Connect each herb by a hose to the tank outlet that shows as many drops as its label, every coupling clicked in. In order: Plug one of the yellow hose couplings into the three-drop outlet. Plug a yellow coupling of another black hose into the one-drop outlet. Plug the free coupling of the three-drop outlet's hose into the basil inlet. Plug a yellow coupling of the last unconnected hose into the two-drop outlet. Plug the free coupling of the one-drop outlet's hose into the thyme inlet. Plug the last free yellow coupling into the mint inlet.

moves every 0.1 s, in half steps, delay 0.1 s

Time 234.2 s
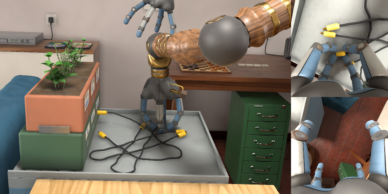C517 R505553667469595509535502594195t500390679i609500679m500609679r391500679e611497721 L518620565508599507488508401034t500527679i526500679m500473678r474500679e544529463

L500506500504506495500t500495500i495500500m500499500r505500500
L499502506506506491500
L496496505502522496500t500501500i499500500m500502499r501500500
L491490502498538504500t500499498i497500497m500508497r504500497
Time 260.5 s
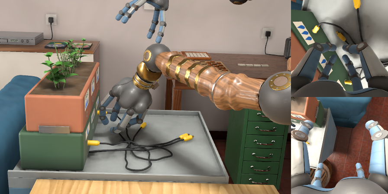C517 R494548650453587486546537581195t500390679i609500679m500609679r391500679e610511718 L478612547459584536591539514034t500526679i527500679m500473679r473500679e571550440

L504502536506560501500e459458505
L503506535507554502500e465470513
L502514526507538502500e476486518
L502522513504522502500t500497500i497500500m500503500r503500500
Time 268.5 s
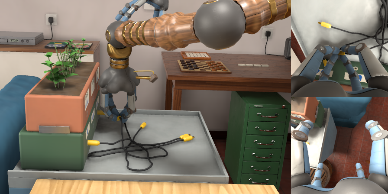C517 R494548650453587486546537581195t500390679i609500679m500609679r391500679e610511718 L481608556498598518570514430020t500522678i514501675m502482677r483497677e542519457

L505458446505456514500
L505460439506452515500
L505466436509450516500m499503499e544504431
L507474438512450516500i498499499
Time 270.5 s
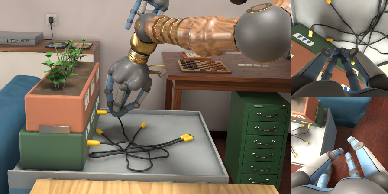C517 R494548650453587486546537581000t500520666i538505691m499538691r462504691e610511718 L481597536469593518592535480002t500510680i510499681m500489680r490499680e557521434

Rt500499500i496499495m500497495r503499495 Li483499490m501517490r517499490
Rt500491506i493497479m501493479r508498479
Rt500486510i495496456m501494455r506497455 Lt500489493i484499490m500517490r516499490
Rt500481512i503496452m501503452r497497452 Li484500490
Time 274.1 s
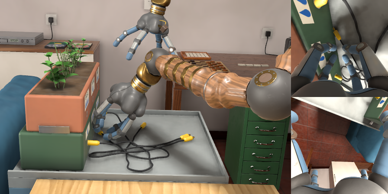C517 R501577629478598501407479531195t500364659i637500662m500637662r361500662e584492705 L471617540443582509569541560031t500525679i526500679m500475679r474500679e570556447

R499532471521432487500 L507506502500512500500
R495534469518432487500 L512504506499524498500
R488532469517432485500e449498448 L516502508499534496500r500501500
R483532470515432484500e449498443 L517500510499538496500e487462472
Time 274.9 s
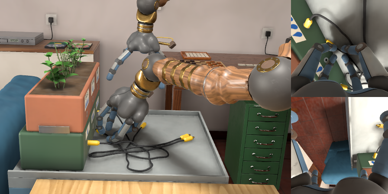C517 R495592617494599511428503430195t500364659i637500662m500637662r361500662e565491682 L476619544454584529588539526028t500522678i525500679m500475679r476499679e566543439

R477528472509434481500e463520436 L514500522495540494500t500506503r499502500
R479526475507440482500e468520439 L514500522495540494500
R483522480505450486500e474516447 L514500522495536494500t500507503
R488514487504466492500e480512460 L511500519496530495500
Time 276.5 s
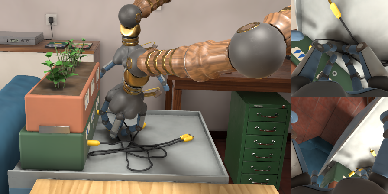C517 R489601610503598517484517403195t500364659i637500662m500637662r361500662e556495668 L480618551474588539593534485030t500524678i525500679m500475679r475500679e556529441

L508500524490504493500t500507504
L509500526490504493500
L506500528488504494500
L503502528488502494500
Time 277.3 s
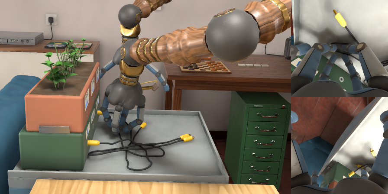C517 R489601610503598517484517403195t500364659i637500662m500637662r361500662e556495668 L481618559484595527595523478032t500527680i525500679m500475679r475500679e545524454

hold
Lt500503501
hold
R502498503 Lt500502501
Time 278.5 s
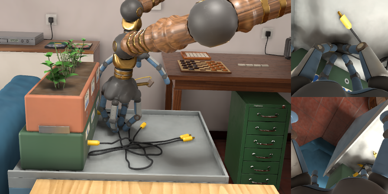C517 R490596620503599517484517403195t500364659i637500662m500637662r361500662e561492676 L480620563494599511597509476031t500526680i524501679m500475679r476500679e537519472

L499500508488500494500t500494499i495499500m500505500r505500500
L501500504493500498500t500494499
Lt500495500i496499501m500505500r505500500
Lt500496500i496499500m500505500r505500500
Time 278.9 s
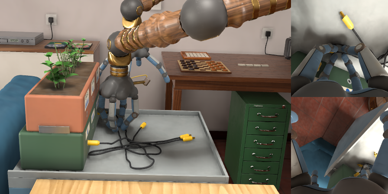C517 R490595621503599517484517403195t500364659i637500662m500637662r361500662e561492677 L479620564498600503597502475021t500520679i519500679m500479679r479500679e535518478

Lt500499500i498500499m500503499r503500499
R502500499 L502498499t500495498i492500496m500508496r508500496
R498504491500498500500 L504498492500502500500t500498500i499500500m500502500r503500500
R495510479 L507498482500504500500t500498499i498500499m500503499r504500498
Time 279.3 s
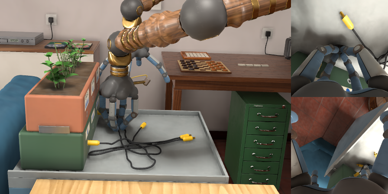C517 R490596621503598517484517403195t500364659i637500662m500637662r361500662e560492676 L479620564498600503597503475011t500516678i514501677m500485677r484500678e535518477

R492514469500496500500e481512464 L508498474500508500500t500497498i495500498m500505498r506500497
R488518464500494500500 L509500468500508500500t500493496i490500495m500510494r511500494
R485520459500494500500 L511500467500510500500m500509495
R486522461501494502500 L514500468500510500500t500496498r507500496e505498476
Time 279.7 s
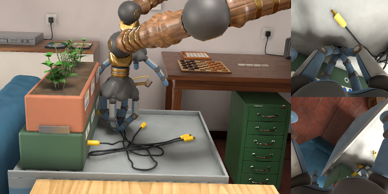C517 R487599614503598517487517402195t500364659i637500662m500637662r361500662e557495668 L481620558498600503595503469005t500512676i512500677m500488676r489500676e537517471

R490518465 L511498472500508500500e505494479
R491514472498496501500 L509496476500506500500
R495508484 L507498485500504500500
R501502494
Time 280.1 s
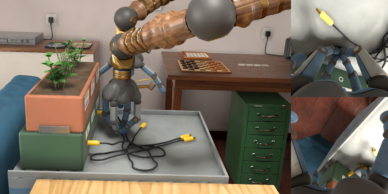C517 R484603607502599517491517402195t500364659i637500662m500637662r361500662e554498663 L483620553498600504593503464004t500512676i512500677m500488676r489500676e538516466

hold
hold
hold
hold
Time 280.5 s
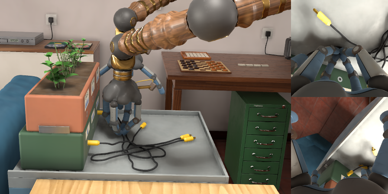C517 R484604607502599517491517402195t500364659i637500662m500637662r361500662e555498663 L483620552498600504593503464004t500512676i512500677m500488676r489500676e538516466

L501498502
hold
hold
hold
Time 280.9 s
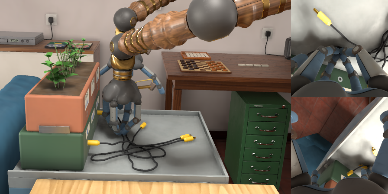C517 R484604607502599517491517402195t500364659i637500662m500637662r361500662e555498663 L483620552498600503593503464004t500512676i512501677m499489676r490500676e538516466

L503500500t500493496i487499492m501513492r512500493
L503502500t500489494i482499489m501517489r516500490
L503502500i482499488r517500489
L503502500t500490494m501518489
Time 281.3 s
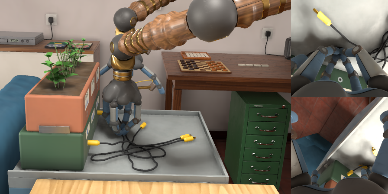C517 R484604607502599517491517402195t500364659i637500662m500637662r361500662e555498663 L483621553498600504593503464002t500511676i511501676m499489676r490500675e538517467

L504502492500502500500i482499488
L508500484500506500500
L509498478500506500500
L509498476500506500500
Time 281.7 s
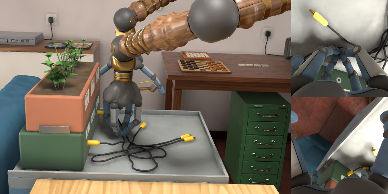C517 R484604607502599517491517402195t500364659i637500662m500637662r361500662e555498663 L484621550498600504592503461002t500511676i511501676m499489676r490500675e539517464

L508500477500506500500
L507500482500506500500
L506500491
hold
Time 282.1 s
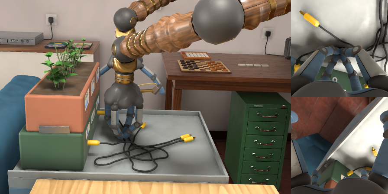C517 R484604607502599517491517402195t500364659i637500662m500637662r361500662e555498663 L485621546499600504590503457002t500511676i511501676m499489676r490500675e540517460

hold
L503498500
hold
hold
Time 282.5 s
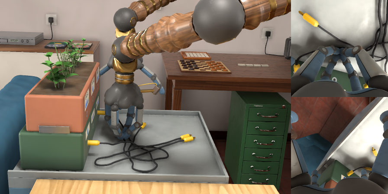C517 R484604607502599517491517402195t500364659i637500662m500637662r361500662e555498663 L485621546499600504590503457002t500511676i511501676m499489676r490500675e540517460

hold
R502508489500506500500 Li483499490m501516490r515500491
R503518473500512500500 Lt500493496i486499492m501514492r513500493
R504526465500514500500 Lt500494497i488499493m501512493r511500494
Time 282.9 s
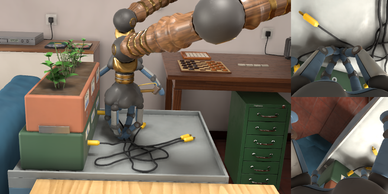C517 R484606604503599517486517402195t500364659i637500662m500637662r361500662e554500660 L485621546499600504590503457002t500511676i511501676m499489676r490500676e540517460

R504528462501514502500e487522455 Lt500495497i489499493m501511493r510500494
R505528469501512502500e488520459 Li490499494m501510494r509500495
R507528475500508500500e494524468 Lt500495497e494498509
R508528487e499526478 Lt500496498i491499495m501509495r508500496
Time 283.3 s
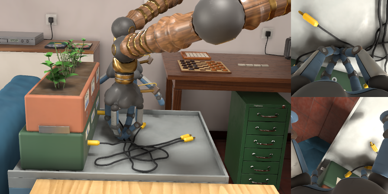C517 R485612597505598517477518404195t500364659i637500662m500637662r361500662e552504653 L485621546499600504590503457003t500511676i511500677m499489677r490500676e540516460

R508522494e499520486
R506518501e500516490 Lt500500499i496499497m501504497r502500498
R506516501 L503498500t500508501i506500500m501494500r493500500
R503510500r501501501 L501498502504500502500t500513502i513500502m501488502r487500502
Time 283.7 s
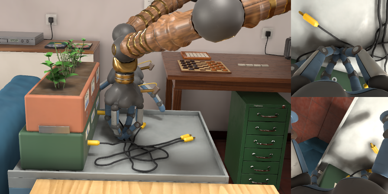C517 R486617597504599517476517404195t500364659i637500662m500637662r361499661e552506653 L485621546499600504590503457006t500513676i512500677m499488676r488500676e540516460

L501496502508500504500t500513503i514500503m501487503r486500503
R502500499r501501500 L503494500518498507500t500511503i512499503m500489503r490500503
L505494504530496510500t500508503m500495501
R503502500r501502500 L504494505535496514500t500507502i502500500m500499500
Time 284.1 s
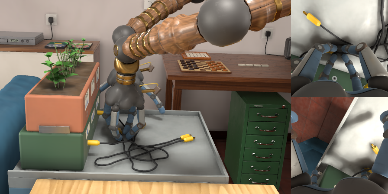C517 R486618597504599516476517404195t500364659i637500662m500637662r363499662e552507652 L485620547494598517591513460030t500524678i526500679m500475679r476500679e545519452

R503504500 L504494505535496514500i499500500r498499501
R501504502r499502499 L502494506531498512500r500499500
R501504502 L502496506527498510500t500502500i498500499m500502499r502500499
Rr498501499 L502498506518498507500t500496498i494500497m500506497r507500497
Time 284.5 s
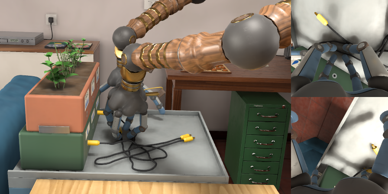C517 R486619597504599516476517404195t500364659i637500662m500637662r364501662e552508652 L485618548485591538590529466033t500528679i525500679m500475679r475500679e556528440

Lt500492497i490500495m500510495r511500495
Lt500492497m500509496
Rr499500499 Lt500498499i498500499m500502499r502500499
Lt500501501i502500501m500498501r498500501
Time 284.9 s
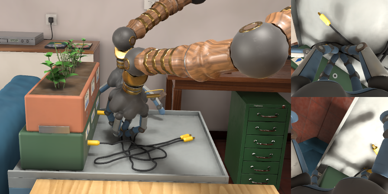C517 R486619597504599516477517404195t500364659i637500662m500637662r362501661e552508652 L484618549483590541589531468017t500520676i516500675m500484675r484500675e557529439

L503496500i503500502m500497502
R501498502r499500499 L503494500t500502502i504500502m500496502r496500502e494494505
L501490502500502500500t500504501i506500502m500494502r493500502e492494506
Rr498500499 L501490512503512500500t500505502i508500503m500492503r491500503e488496511
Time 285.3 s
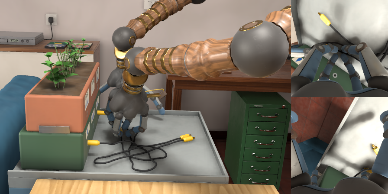C517 R486619597504599516477517404195t500364659i637500662m500637662r363500662e552508652 L484617549484590541589531467024t500523678i521500677m500480677r480500677e557528439

R502498503 L500494520503522500500t500504501i506500502
R502492506 L500498520501522502500m500496501
R502488506 L499500516501516502500
R508484507r501500500 L502502509
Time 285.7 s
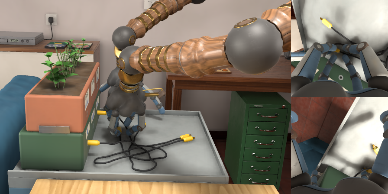C517 R485618597504599517477517404195t500364659i637500662m500637662r360500661e552507653 L484617552489589544583532455034t500527679i527500679m500473679r473500679e554528442

R512484509 L502504503500502500500
R514490509
R516496508r499500500
R510498507
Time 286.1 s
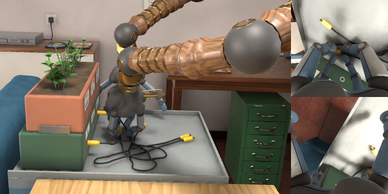C517 R488616599504598517477517404195t500364659i637500662m500637662r363500662e553506656 L484618553490589544583532454034t500527678i527500679m500473679r473500679e554528442

hold
Lt500501501
hold
Lr499501500
R503502500
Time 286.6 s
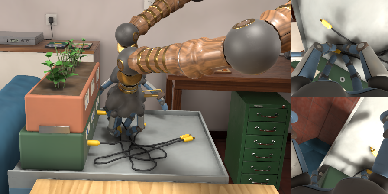C517 R488616599504598517477517404195t500364659i637500662m500637662r361500662e553506657 L484618553490589544583532454034t500527679i527500679m500473679r473500679e554528442

R504506499
R504510502
R504510505e500504493
R503510508 Lr499500500
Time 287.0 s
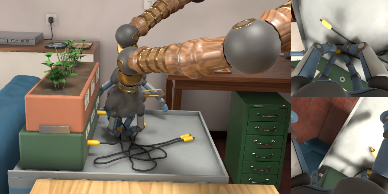C517 R488617599504598517477517404195t500364659i637500662m500637662r361500662e553507656 L484618553490589544583532454034t500527679i527500679m500473679r473500679e554528442

R502508506m500501499
R502508503
hold
R504504502 Lt500502500
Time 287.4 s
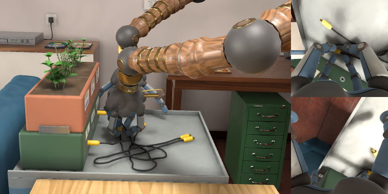C517 R488618600504599515477515404195t500364659i637500662m500638661r361500662e554507657 L484618553490589544583532454034t500527679i527500679m500473679r473500678e554528442

Lr498500501
hold
Lt500502501
R504498505m499500500
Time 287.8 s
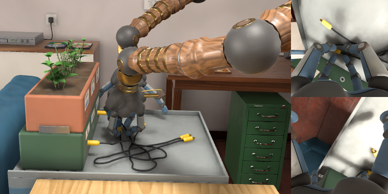C517 R488618600504599514477515404195t500364659i637500662m500638661r361500662e554507658 L484618553490589544583532454034t500527678i527500679m500473679r473500679e554528442

R504496505 Lr499500501
R504498505
R502502503m499500500
R502504503
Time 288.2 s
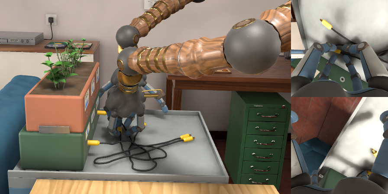C517 R488618600504599516477516404195t500364659i637500662m500639661r361500662e554507657 L484618553490589544583532454034t500527678i527500679m500473679r472500679e554528442

hold
R503504500
Rm500498501 Lt500502502r501500500
hold
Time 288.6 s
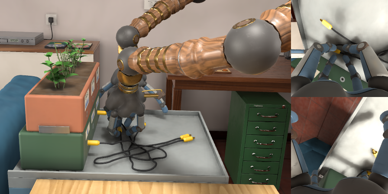C517 R488619600504599515477516404195t500364659i637500662m499639661r361500662e554507658 L484618553490589544583532454034t500527679i527500679m500473679r472500679e554528442

hold
R502500503 Lt500503501
L501500502500502500500
L497500502498506501500
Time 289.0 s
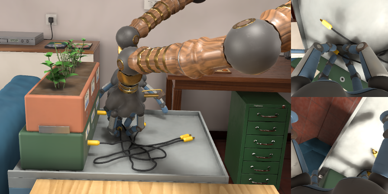C517 R488619600504599516477516404195t500364659i637500662m500639661r361500662e554507657 L484618553490589545583532454034t500526679i527500679m500473679r473500679e554528442

Rm500498501 L492500506497510500500
L488500511494510499500t500503501
L490498517494510499500t500503501
L493500520496506501500
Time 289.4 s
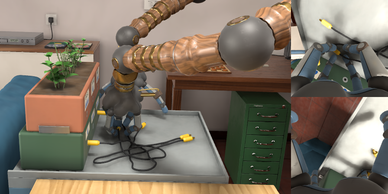C517 R488619601504599516477517404195t500364659i637500662m500637662r361500662e554507657 L482618554494590542579530447036t500529680i527500679m500473679r473500679e551527447

L497502522497504502500
Rm500501499 L500502520
Rm500502499 L501502519498500501500t500501500
Lt500499500e489498518
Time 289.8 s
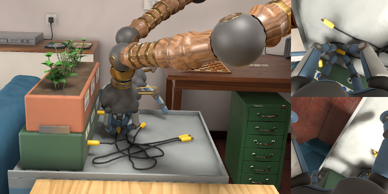C517 R489619600504598517477517404195t500364659i637500662m500636663r361500662e554507657 L481618558495591540578529445036t500529679i527500679m500473679r473500679e548526450

L502502509
Lr500500499
Rm500502499
hold
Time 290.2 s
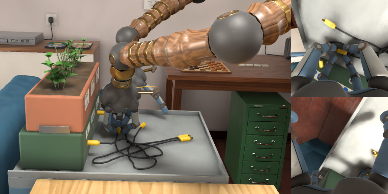C517 R489619601504598517477518404195t500364659i637500662m500637662r361500662e554507657 L481618558495591540578529445035t500528679i527500679m500473679r473500679e548525451

Lt500499500
Rm501502499
Lr501500500
R501494502 L501500504500502500500
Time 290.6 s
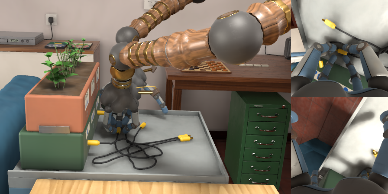C517 R488619601504598517477518404195t500364659i637500662m500639662r361500662e554507657 L481618558495591540578529445035t500527679i527500679m500473679r473500679e548525451

R503488500m500501499 L500500503500504500500
R506484498500504500500m500500499 L498500501498506501500
R510484493503508500500 L498500501498506501500
R512486489504512499500m499499500 L497498500498506501500
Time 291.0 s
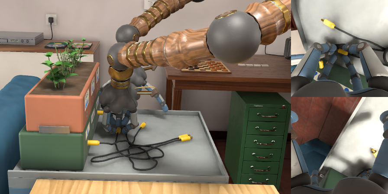C517 R489616600505598518474518405195t500364659i637500662m501638661r361500662e553506657 L481618558497592540576528442034t500527679i527500679m500473679r473500678e547525452

R513488488504512499500
R510492490503510498500 L502498499500502500500
R508496494502506499500
hold
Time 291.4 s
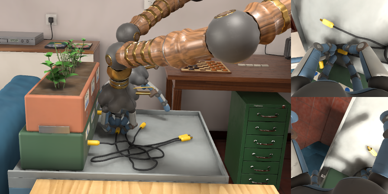C517 R491615598507598520467521408195t500364659i637500662m500637662r361500662e553506655 L480618558497592539575528440034t500527679i527500679m500473679r473500678e547525453

R503500500 L501498502
hold
hold
R506498498
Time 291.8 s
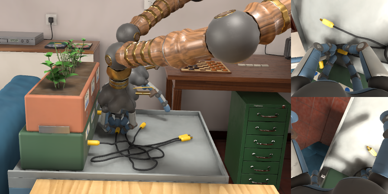C517 R491615597507598520467521408195t500364659i637500662m500637662r361500662e553506654 L480618558497592539575528440034t500527679i527500679m500473679r473500678e547525453

R509500496
R506504498 L500498500500508500500
R504508502 L500498500500514500500
R504510505 L500498500500516500500
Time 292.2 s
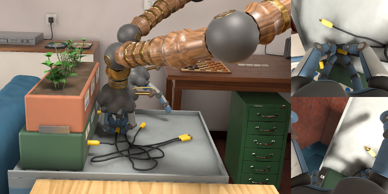C517 R492616597507598520467521408195t500364659i637500662m500637662r361500662e553506654 L480618558500592540572528436034t500527679i527500679m500473679r473500678e546525453

R502508506e497502492 L498498501498514501500
R504506505e496500491 L500498500500508500500
Re497504490 L501498502
R502502503m501501499
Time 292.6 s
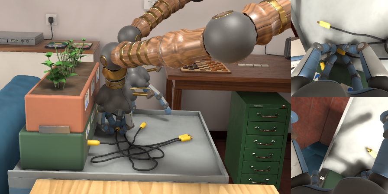C517 R492617597507598518467520408195t500364659i637500662m500638662r361500662e553506655 L480618557502592540567528431034t500527679i527500679m500473679r473500678e546526455

hold
L503498500
Lt500497500i497500500m500502500r502500500
Lt500494500i495500500m500505500r504500500
Rm500502499 Li495500500r504500500
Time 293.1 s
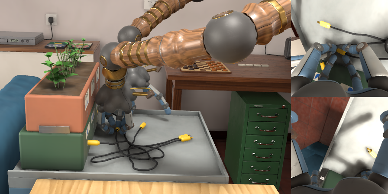C517 R492617598507598518467519408195t500364659i637500662m500638662r361500662e553506655 L480618558502592540567528432030t500524679i525500679m500475679r475500679e546526455

Lt500494500i494500500m500505500r504500500
Lt500499500i494500500m500505500r505500500
Li494500500m500505500r500501500
Li494500499m500505500r500500499
